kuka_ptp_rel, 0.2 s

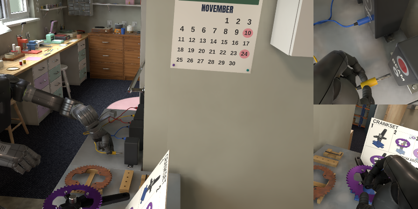R joints 107 102 -85 131 -100 44 -132, 425 -348 1022, 34 38 -86, 94 -13 31, 7, tips 17 31 106, 18 62 108, 6 44 74, -10 40 66, -22 39 60. L joints 78 3 -64 72 36 -112 153, 603 10 872, 38 -31 -87, 1 -94 34, 1, tips 18 -35 106, 19 -58 108, 6 -45 62, -10 -44 55, -22 -42 50. Torso joints 217. Base. Camera 873 -1157 1578, -6 93 -36, 100 8 4

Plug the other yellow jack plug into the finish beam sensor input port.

R: GRIP(6.9)
L: PTP_REL {A1 0.10, A2 -0.07, A3 -0.11, A4 -0.41, A5 -0.23, A6 0.41, A7 -0.42}
L: GRIP(0.0)
